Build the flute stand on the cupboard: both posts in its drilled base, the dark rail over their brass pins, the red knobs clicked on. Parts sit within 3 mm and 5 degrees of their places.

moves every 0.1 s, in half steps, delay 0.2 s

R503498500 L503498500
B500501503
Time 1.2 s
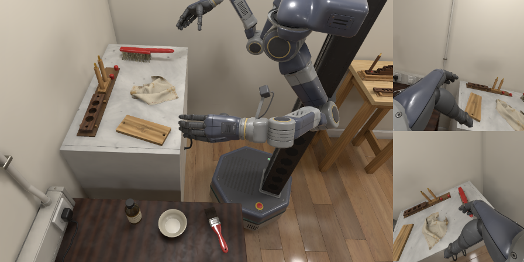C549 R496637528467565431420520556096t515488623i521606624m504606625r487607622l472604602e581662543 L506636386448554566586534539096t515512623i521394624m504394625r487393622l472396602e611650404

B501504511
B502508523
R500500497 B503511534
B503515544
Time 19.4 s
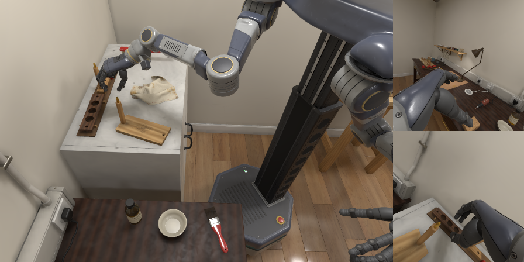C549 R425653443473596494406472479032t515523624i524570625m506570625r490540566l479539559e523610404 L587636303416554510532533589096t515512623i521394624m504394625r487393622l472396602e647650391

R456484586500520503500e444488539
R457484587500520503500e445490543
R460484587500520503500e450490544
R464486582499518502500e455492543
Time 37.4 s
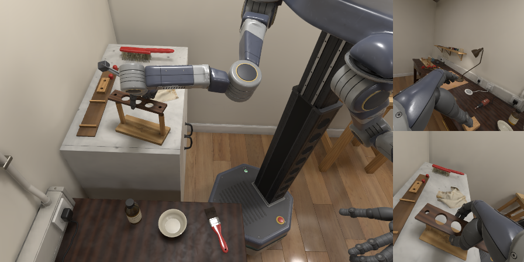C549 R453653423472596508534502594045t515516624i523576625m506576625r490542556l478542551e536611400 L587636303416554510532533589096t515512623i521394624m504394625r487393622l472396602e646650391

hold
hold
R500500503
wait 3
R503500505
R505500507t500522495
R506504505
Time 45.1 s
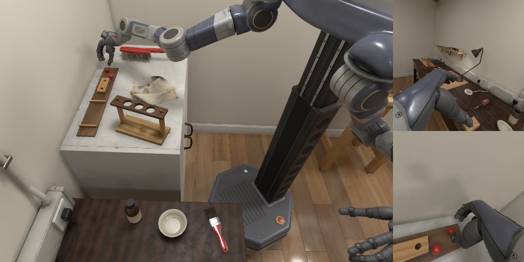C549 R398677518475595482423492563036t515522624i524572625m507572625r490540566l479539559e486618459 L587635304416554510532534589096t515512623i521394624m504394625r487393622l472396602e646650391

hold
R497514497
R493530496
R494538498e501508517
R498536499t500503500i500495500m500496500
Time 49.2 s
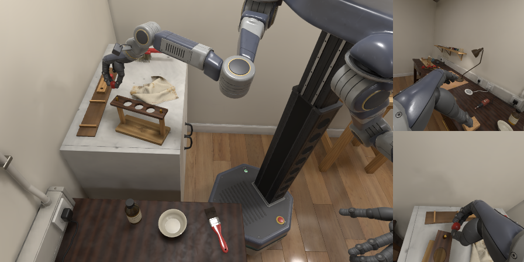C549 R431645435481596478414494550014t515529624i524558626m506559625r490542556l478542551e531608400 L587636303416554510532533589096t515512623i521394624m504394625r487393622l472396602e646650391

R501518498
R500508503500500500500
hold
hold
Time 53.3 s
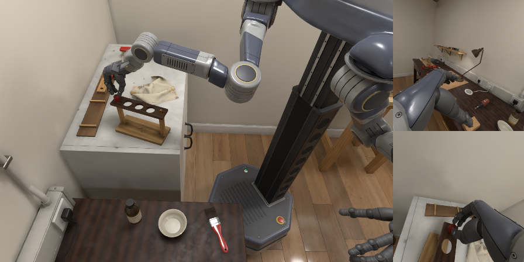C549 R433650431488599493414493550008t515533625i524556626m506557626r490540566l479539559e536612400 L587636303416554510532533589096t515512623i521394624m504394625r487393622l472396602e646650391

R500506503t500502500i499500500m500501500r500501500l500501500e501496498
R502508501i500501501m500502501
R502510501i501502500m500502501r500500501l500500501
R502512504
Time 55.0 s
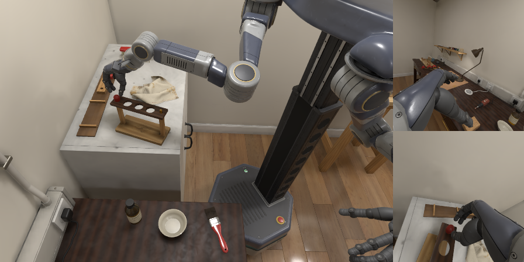C549 R432648434486599492413492549031t513522625i523568625m506567624r490540567l479539560e535611400 L586636303416554510532533589096t515512623i521394624m504394625r487393622l472396602e646650391

R467502598495496503500e427490533
R465510596495496503500e425496541
R468514593495496503500t500501500e429502547
R468518593495496503500e428500554
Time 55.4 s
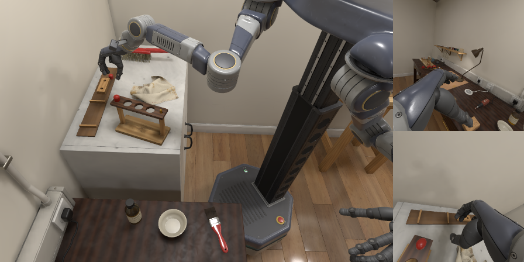C549 R425645453485598488412492547037t515521624i523572625m507572625r490540567l479539560e520606405 L587636304416554510532534589096t515512623i521394624m504394625r487393622l472396602e646650391

R469522592496496502500
R469524592496496502500
R470530590495496503500
R470536590496496505500e446510575
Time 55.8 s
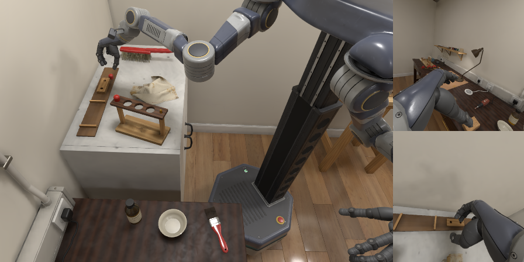C549 R418649473484597484410493544036t515521624i523572625m507572625r490540567l479539560e504606417 L587636304416554510532533589096t515512623i521394624m504394625r487393622l472396602e647650391

R471540586496496505500
R472546582495496503500
R476556574496496502500
R481564560497496503500e480524570
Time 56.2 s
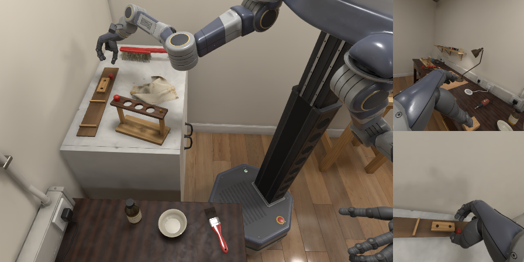C549 R410657492483596480409492541036t515521624i523572625m507572625r490540567l479539560e492609434 L587636304416554510532534589096t515512623i521394624m504394625r487393622l472396602e647650391

R486568544497496503500e488524561
R494556526497498503500
R499542510497498503500
R502520501
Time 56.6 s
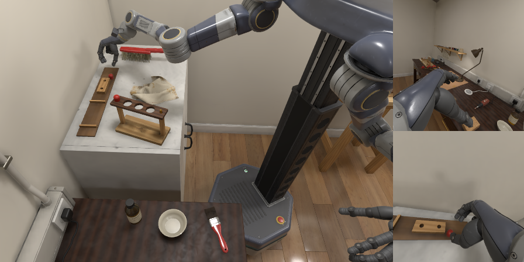C549 R406671506482595476408492538036t515521624i523572625m507572625r490540567l479539560e486614451 L587635304416554510532534589096t515512623i521394624m504394625r487393622l472396602e646650391

R501504498500500500500
hold
hold
hold
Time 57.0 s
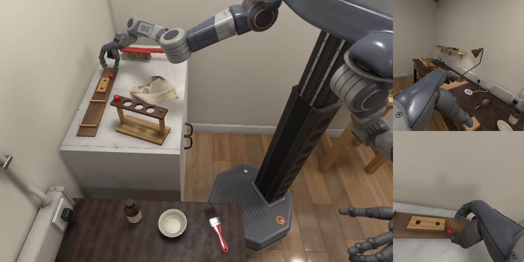C549 R405677507482595475407492537036t515521624i523572625m507572625r490540567l479539560e487617454 L587636304416554510532534589096t515512623i521394624m504394625r487393622l472396602e646650391

hold
hold
R504496498
hold
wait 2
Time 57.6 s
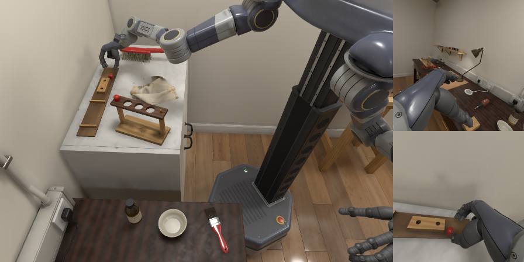C549 R405677507482595475407492537036t515521624i523572625m506572625r490540567l479539560e487617454 L587636304416554510532534589096t515512623i521394624m504394625r487393622l472396602e646650391

R497514495
R495528490
R498538493
R500540497t500504500i500496500m500496500
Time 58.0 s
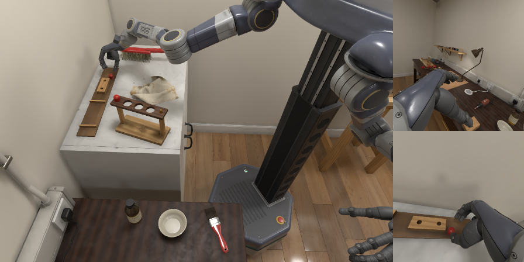C549 R405679506482595475407492537036t515521624i523572625m507572625r490540567l479539560e487617454 L587636304416554510532534589096t515512623i521394624m504394625r487393622l472396602e646650391

R500534500t500505500i500495500m500495500
R502524501i500495500m500495500
R503512500t500504500i500495500m500495500
Rt500504500i500495500m500495500
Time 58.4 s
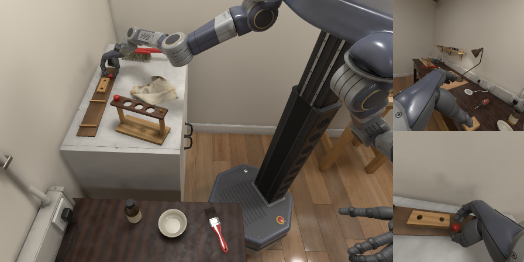C549 R404687505482595475407492537028t515525624i523568625m506568625r490540567l479539560e488621455 L587636304416554510532534589096t515512623i521394624m504394625r487393622l472396602e646650391

Rt500504500i500495500m500495500
Rt500504500i500495500m500495500
Rt500502500i500495500m500495500
Rt500501500i500499500m500499500
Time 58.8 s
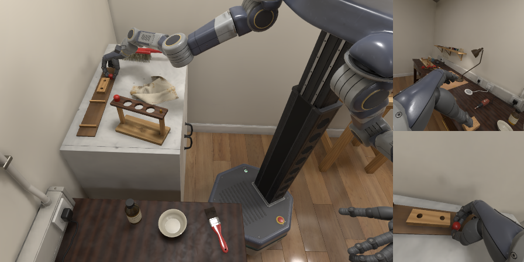C549 R404688505482595475407492537018t515529624i523562626m506562626r490540567l479539560e488622456 L587636304416554510532534589096t515512623i521394624m504394625r487393622l472396602e646650391

Rt500507498i500498499m500498498r500500499l500500499
Rt501512496i499496498m499496497r500500497l500500497
Rt501514496i499494498m499494497l501500497
Rr500500497
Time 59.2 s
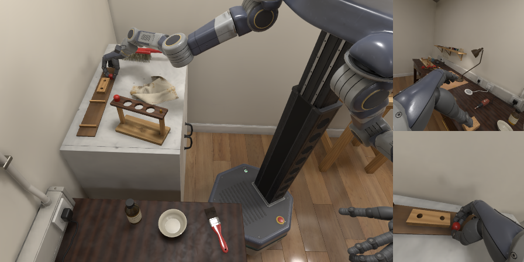C549 R404688505482595475407492537016t515530624i524561626m507561625r490540566l478539559e488622456 L587636304416554510532534589096t515512623i521394624m504394625r487393622l472396602e646650391

R503492500m500493498r500500497l501501498e497492497
R504468498i499493498r500500497l501500498e493480489
R506440492r500500497l500500498e493474478
R518420479500498500500i499494498r500500497l500500498e498466456
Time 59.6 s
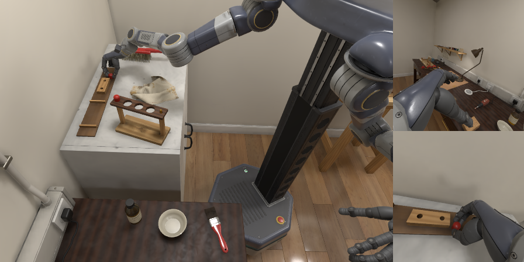C549 R404687505482595475407492537015t515531624i524561625m506561625r490540562l479540556e488622456 L587636304416554510532534589096t515512623i521394624m504394625r487393622l472396602e646650391

R532412462500496500500
R545420447498496499500r500501497l500501498
R553432435498496499500
R557440430e533478421
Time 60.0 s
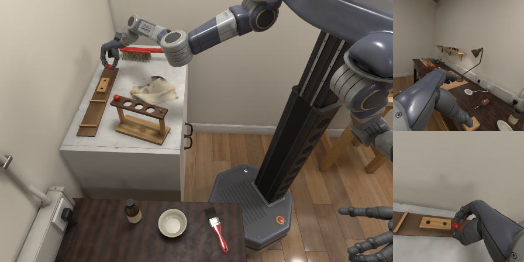C549 R409670499482595475407492536015t515531624i524560625m506561625r490540559l479540553e488615446 L587635304416554510532534589096t515512623i521394624m504394625r487393622l472396602e646650391

R561450426500496497500r499501499l500501499e541478422
R563458423500496497500e549480421
R565462421500496500500e556484425
R565466421498496499500r500501499l500500499e564488428
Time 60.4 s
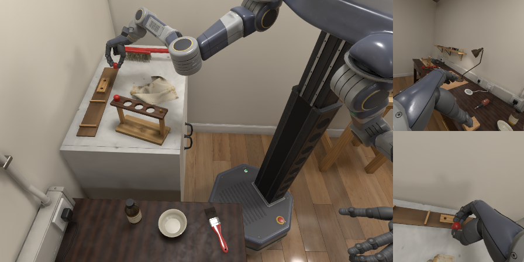C549 R421657483483595474406493533015t515531624i524560625m506561625r490541557l478541552e495610428 L587636304416554510532534589096t515512623i521394624m504394625r487393622l472396602e646650391

R564468418498496499500e571486432
R564472418498496499500e579486436
R566476420500496497500e586486439
R566478420500496497500e595488444
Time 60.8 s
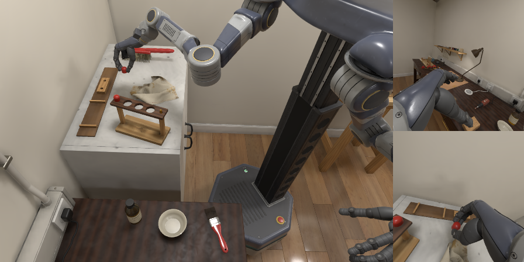C549 R435650465484595474405492531015t515531624i524560625m506561625r490542556l478542551e510607412 L587636304416554510532534589096t515512623i521394624m504394625r487393622l472396602e646650391

R567480418498496499500e601486452
R566484420500496500500e606482462
R566488420500496500500
R566490420498496499500
